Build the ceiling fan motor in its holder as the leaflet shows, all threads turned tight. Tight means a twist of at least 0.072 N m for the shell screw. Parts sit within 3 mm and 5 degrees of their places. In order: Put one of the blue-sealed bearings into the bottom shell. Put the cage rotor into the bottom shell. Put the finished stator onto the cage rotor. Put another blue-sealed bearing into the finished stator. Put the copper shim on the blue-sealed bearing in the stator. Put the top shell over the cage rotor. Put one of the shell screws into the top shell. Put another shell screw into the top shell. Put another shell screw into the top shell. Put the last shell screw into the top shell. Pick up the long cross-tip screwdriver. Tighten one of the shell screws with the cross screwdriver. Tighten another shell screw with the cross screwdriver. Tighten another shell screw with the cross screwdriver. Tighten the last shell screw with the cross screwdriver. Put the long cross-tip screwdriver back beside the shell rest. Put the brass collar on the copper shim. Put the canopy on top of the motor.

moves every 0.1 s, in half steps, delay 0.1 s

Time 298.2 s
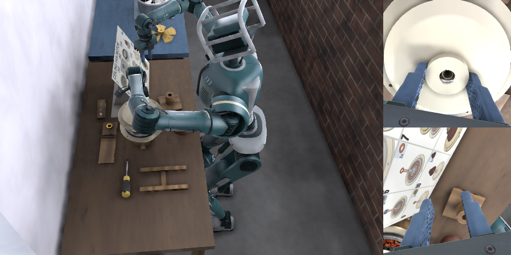C550 R451789607500600499569500572036e508736657 L448797529501600500471500596051e467729456

L500508500
L500508500
L500508500
L500508500
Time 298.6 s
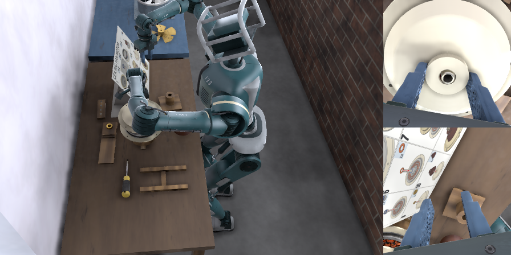C550 R451789607500600499569500572036e508736657 L448800529501600500471500596051e467730456

L502508499
L502508499
L500508500
L500508500
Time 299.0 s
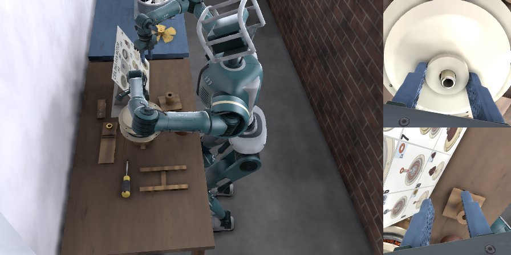C550 R451789607500600499569500572036e508736657 L448802528501600500472500596051e466732456

L500508500
L501508502
L501508502
L500508500
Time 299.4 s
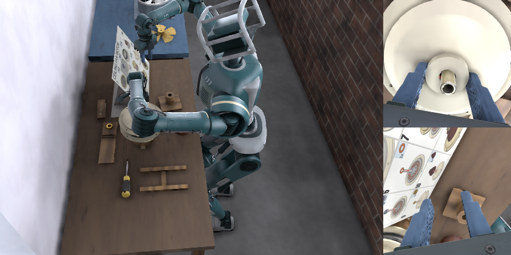C550 R451789607500600499569500572036e508736657 L448805529501600500472500596051e466733457

L500508500
L502508499
L502508499
L500508500
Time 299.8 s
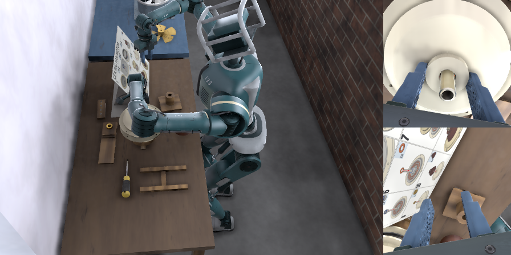C550 R451789607500600499569500572036e508736657 L448807529501600500472500596051e465734457

L500506500
L500506500
L500508500
L501508502
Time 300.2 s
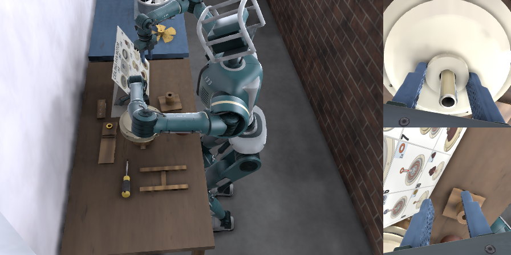C550 R451789607500600499569500572036e508736657 L448809528501600500472500596051e465735457

L501508502
L500508500
L500508500
L500508500
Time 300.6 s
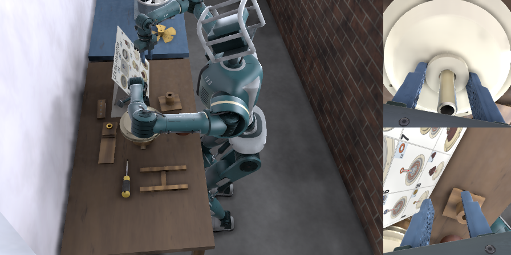C550 R451789607500600499569500572036e508736657 L448812529501600500472500596051e465737458

L500508500
L500508500
L502508499
L502508499
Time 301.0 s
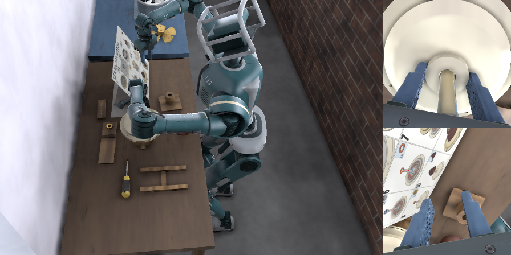C550 R451789607500600499569500572036e508736657 L448815529501600500472500596051e464738458

L500510500
L500498500
hold
hold
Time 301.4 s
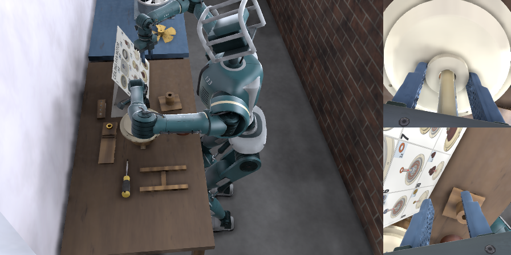C550 R451789607500600499569500572036e508736657 L448815529501600500472500596051e464738458

hold
hold
hold
L500500500502500499517
hold
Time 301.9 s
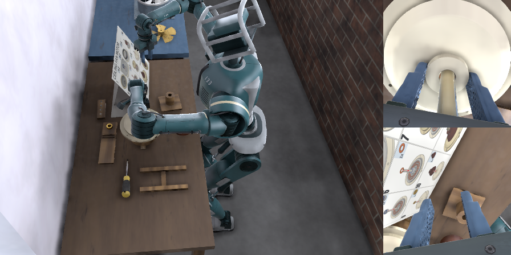C550 R451789607500600499569500572036e508736657 L448815529501600500472500596051e464738458

hold
hold
hold
hold
L502488499
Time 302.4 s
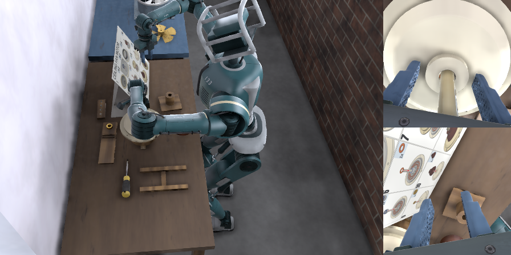C550 R451789607500600499569500572036e508736657 L448815529501600501472500596068e464738458

L502474499
L500450500
L499430498
L500422500
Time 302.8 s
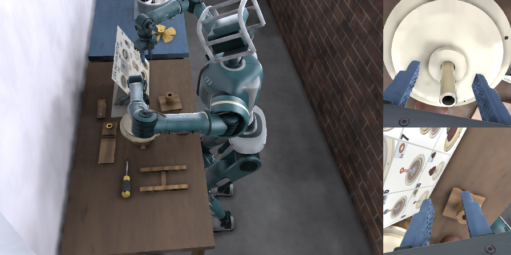C550 R451789607500600499569500572036e508736657 L449809529501600501472500596068e465735457

L500426500
L498444501
L500466500
L499486498
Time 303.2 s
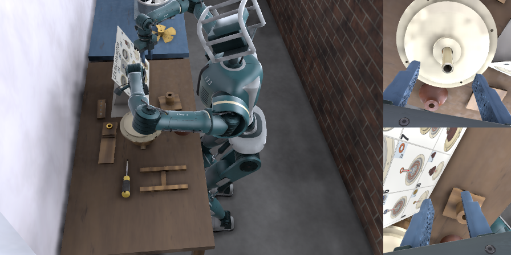C550 R451789607500600499569500572036e508736657 L449793529501600501471499596068e467729456

hold
hold
L501500502498500501500
hold
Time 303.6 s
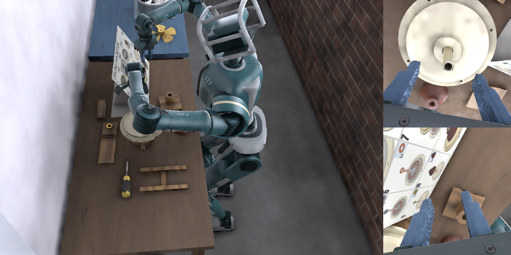C550 R451789607500600499569500572036e508736657 L448791528502600501471500596068e468728455

hold
L499500498
L499500496 B500500499
L498500494 B500500497
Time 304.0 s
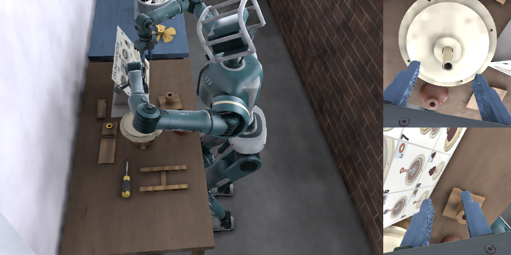C550 R451789607500600499569500572036e508736657 L448791528501600500472500596068e468728456

L499500492500498500500 B499499495
L498500488500496500500 B498499493
L497500486500496500500 B498499491
L498500482500496500500 B498499489
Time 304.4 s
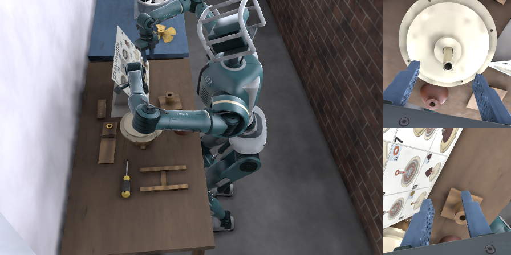C550 R453789609500600499570500571036e510736658 L448791528501600500471500596068e467728456

L496500478500496500500 B498499488
L496500478500494500500 B498499486
L494500474500494500500 B498499485
L495500472500494500500 B497498483
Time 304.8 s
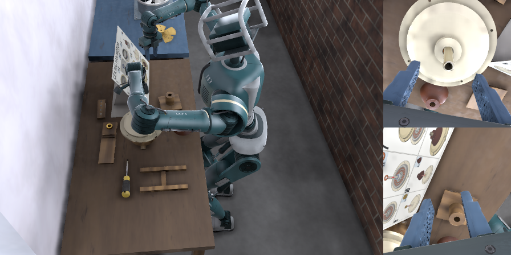C550 R457789614500600499573500568036e516736660 L448791528501600501471500596068e467728455

L494500470500492500500 B497498481
L495500467500492500500 B497498480
L493500466500492500500 B496498480
L494500463500492500500 B496498479
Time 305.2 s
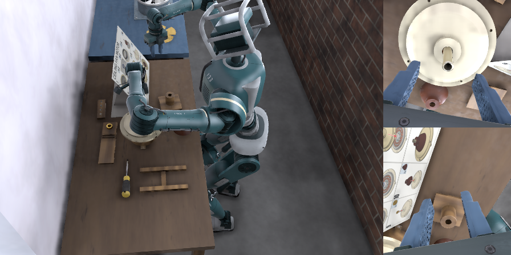C550 R464789620500600499577500563036e524736662 L448791528501600501472499596068e465728455

L493500463500490500500e512498470 B496498478
L493500463499490498500e512496471 B496498477
L494500463497492499500 B496498476
L494500460498492501500 B496497476
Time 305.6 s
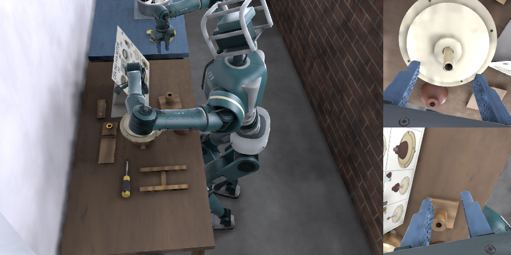C550 R472789627500600499581500558036e535736665 L448791528502600501471500596068e465728454

L493500460500490500500 B496497477
L494500462500490500500 B496498477
L493500462500490500500 B496498477
L493500464500492500500 B496498477
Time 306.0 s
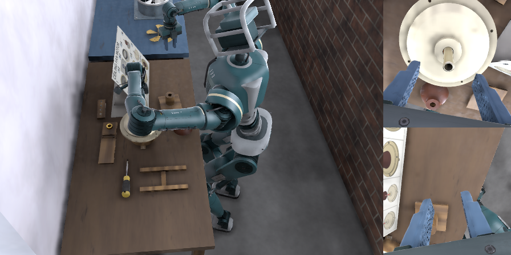C550 R480789633500600499585500553036e547736667 L448791528501600500472500596068e464729454

L494500466500492500500 B496498478
L495500465500492500500 B497498479
L494500465500492500500 B497498480
L494500469500492500500 B497498481
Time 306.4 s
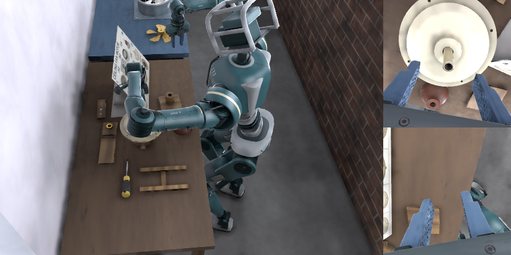C550 R489789639500600499589500546036e558736668 L448791528502600501472500596068e463731454

L495500471498492501500 B497498482
L494500474498494501500 B497498483
L494500477500494500500 B497499485
L496500480500494500500 B497499487
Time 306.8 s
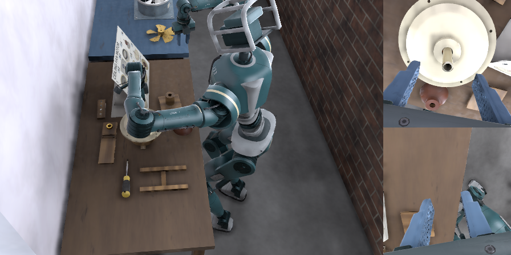C550 R497789643500600499591500541036e567736668 L448791529501600500472500596068e462732454

L497500481500496500500 B498499488
L497500484500496500500 B499499490
L496500487 B499499492
L499500490500498500500e506494492 B499499494
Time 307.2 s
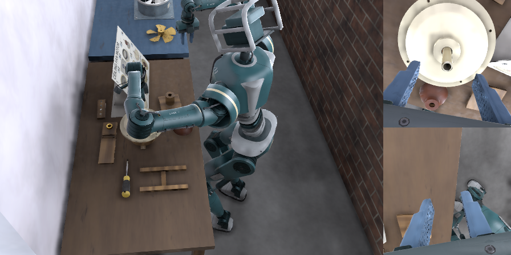C550 R501789645500600499592500538036e573736668 L448791529501600501472500596068e462733454

L500500494 B499500496
L500500497
L499502496 B500500499
L500500494499498499500 B500499498
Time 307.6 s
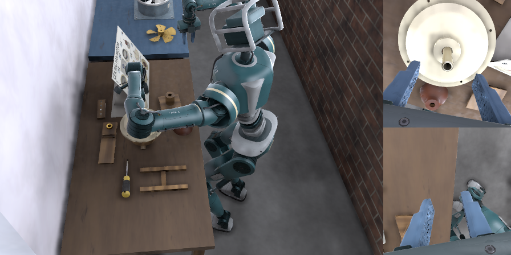C550 R503789646500600499593500537036e575736668 L448791529501600501472500596068e462732454

L500500492 B500499496
L500500489500498500500 B500500494
L500500486500496500500 B500500492
L499500482500496500500 B500499490
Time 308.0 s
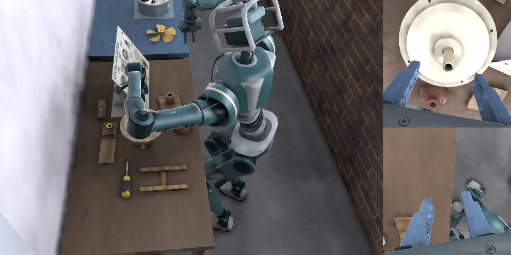C550 R505789647500600499593500536036e576736668 L448791528502600500472500596068e462733454

L500500480500496500500 B499499488
L500500477500494500500 B499499487
L499500473500494500500 B500499485
L498500470500494500500 B500499483
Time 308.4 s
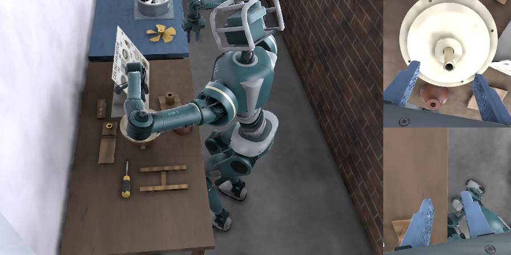C550 R509789649500600499595500532036e581736668 L449791528502600501472500596068e462734454

L499500469500492500500 B499498482
L500500467500492500500 B499498481
L501500466499492501500 B500499480
L499500465499492502500 B500499479
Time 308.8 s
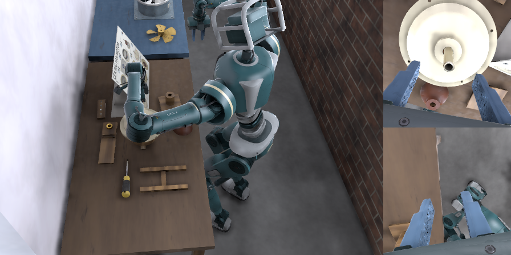C550 R516789653500600499596500527036e589736667 L449791528502600501472500596068e461737453

L498500462500490500500 B499498478
L500500462500490500500 B499498477
L501500460500492500500 B499498477
L499500459500492500500 B500498477
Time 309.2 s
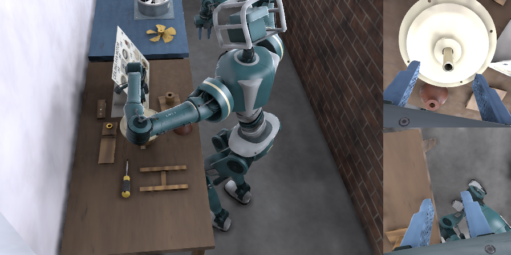C550 R525789657500600499598500520036e599736666 L449791529501600501472500596068e460740454

L501500458500490500500 B500498477
L502500460498490499500 B499499476
L498500460500490500500 B499499476
L499500461500492500500 B499498477
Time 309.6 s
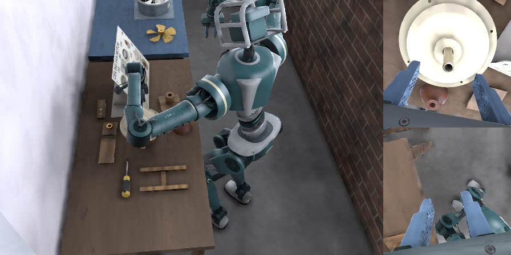C550 R535789660500600499599500513036e608736664 L449791528502600501472500596068e460745454

L500500462499492502500 B500498478
L499500462499490502500 B500498479
L498500464498492499500 B499498479
L500500468498492499500 B499499480
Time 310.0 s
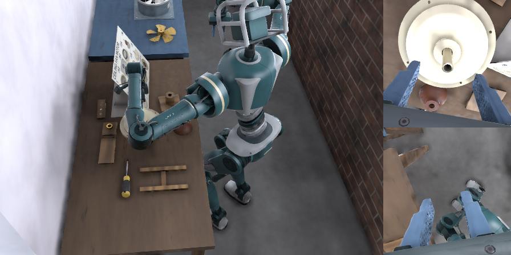C550 R544789662500600499600500506036e618736661 L448791529501600501472500596068e461750455

L501500469500492500500 B499499481
L499500470500494500500 B500499483
L500500473500494500500 B500499485
L499500475500494500500 B500499486
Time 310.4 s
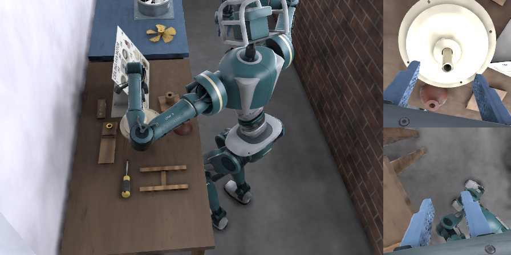C550 R551789664500600499600500500036e626736658 L448791529502600501472500596068e461754456

L499500478500494500500 B499499487
L499500482e512518488 B499499489
L500500485500496500500 B500499491
L500500489 B500499493
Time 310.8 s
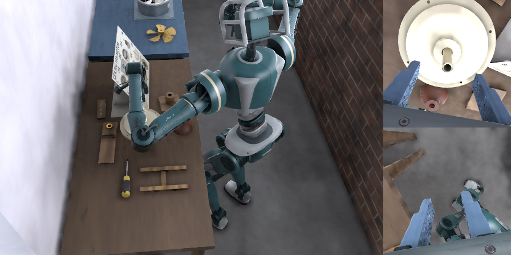C550 R557789664500600499600500497036e631736656 L448791529501600501472499596068e462757457

L499500493 B500500495
L500500496
L499502497
hold
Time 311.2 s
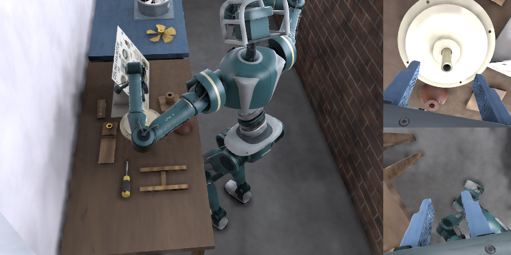C550 R558789665500600499600500495036e633736655 L448791529502600501472500596068e462759458

hold
hold
E510502
E534507
E567515
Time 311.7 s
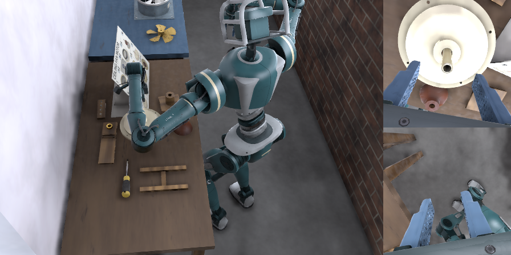C550 R558789665500600499600500495036e633736655 L448791529502600501472500596068e462759458

E599522
E621526
E629528
E621526
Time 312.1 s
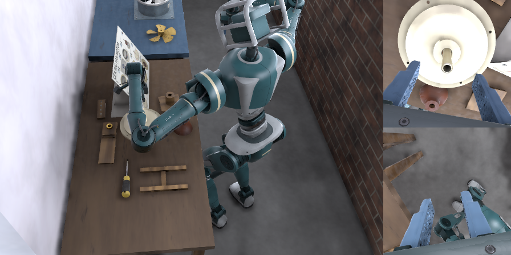C550 R558789665500600499600500495036e633736655 L448791529502600501472500596068e462759458

E597521
E562513
hold
hold
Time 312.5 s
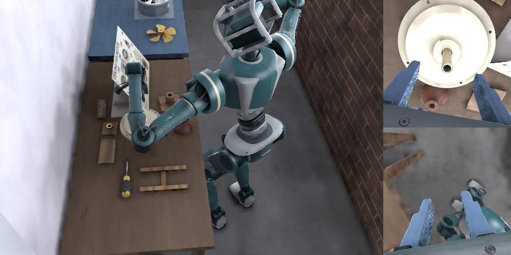C550 R558789665500600499600500495036e633736655 L448791529502600501472500596068e462759458

hold
hold
hold
hold
L490498503500508500500
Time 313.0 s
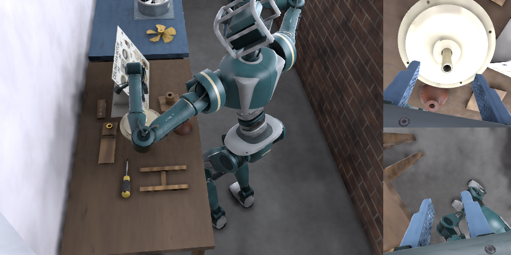C550 R558789665500600499600500495036e633736655 L448791529502600501472500596068e462759458

L478496509499520503460
L460500514499532504460
L451504517499540504460
L456508514499536504465
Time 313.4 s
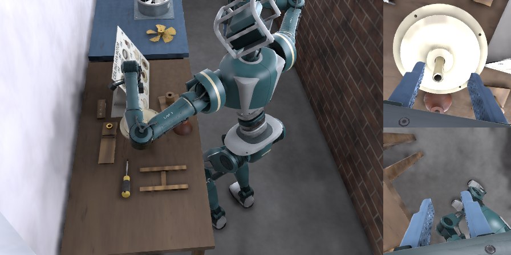C550 R558789665500600499600500495036e633736655 L442791531500600500490500600052e460757460

L466512511501528504500
L463518509501528504500
L455526510499534504500
L441536512501546504500
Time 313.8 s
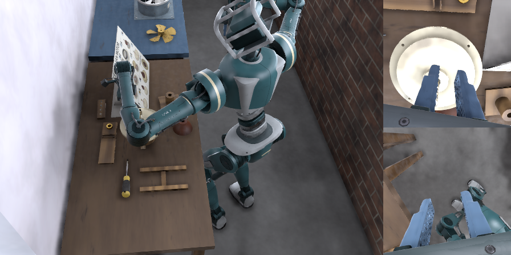C550 R558789665500600499600500495036e633736655 L433795533497600501515500599021e458755462

L431542515502554506500
L433540514504552507500
L443534513504544505500
L457524511503534503500
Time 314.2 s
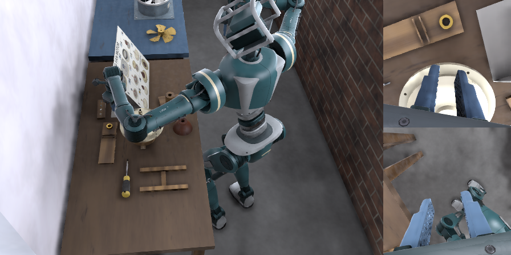C550 R558789665500600499600500495036e633736655 L420803536495600503547500588021e455753465

L468520512503528503500
L463526516503532503500
L453534523504542505500
L446542536506552505500
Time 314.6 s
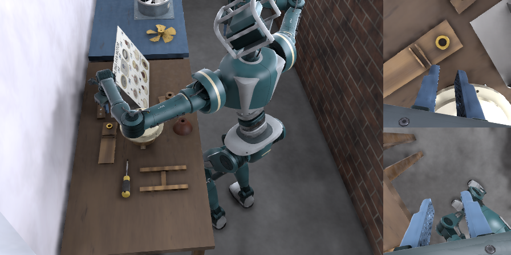C550 R558789665500600499600500495036e633736655 L410809539494600507571499571021e452751469

L445546544506556505500e472484557
L454542548506552505500e472482559
L465532549505544503500
L476526543504534501500
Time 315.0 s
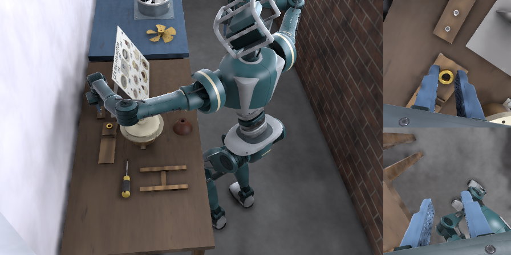C550 R558789665500600499600500495036e633736655 L400818547494599512591500541021e446748480

L484524536504526501500
L487524533505524503500
L488528535503522501500
L492530528503518501500
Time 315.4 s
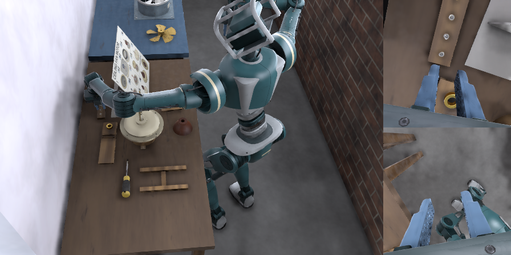C550 R558789665500600500600500495036e633736655 L395824556497599516599500517021e443748490

L495526518503512501500
L497514509
L499504504
L500500500500500500500
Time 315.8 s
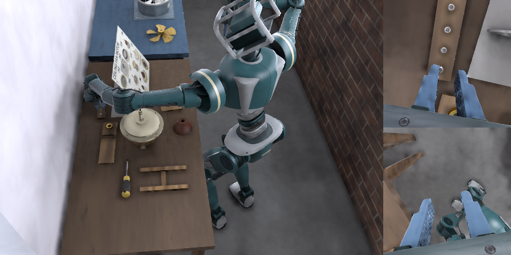C550 R558789665500600499600500495036e633736655 L394829560498598517600500510021e441749496

hold
L499502498
L495510497
L492520496
L493528498
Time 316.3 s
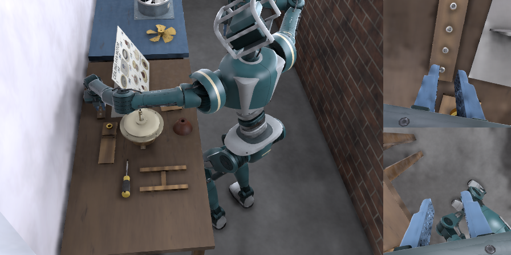C550 R558789665500600499600500495036e633736655 L393830559498598517600500510021e441750497

L493532498
L495530497
L497524499
L500512500
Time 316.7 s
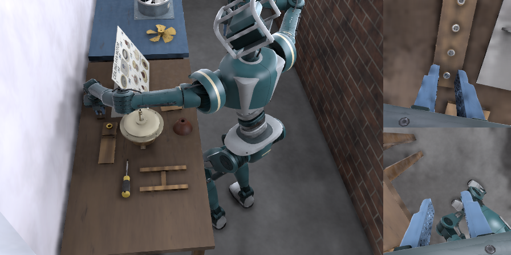C550 R558789665500600499600500495036e633736655 L392837559498598517600500510021e441752499

hold
L500500500
hold
L500500500500500500479
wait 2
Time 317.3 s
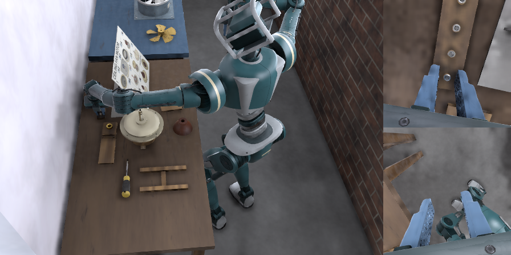C550 R558789665500600499600500495036e633736655 L392838559498598517600500510021e440753499

hold
hold
hold
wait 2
L500486500
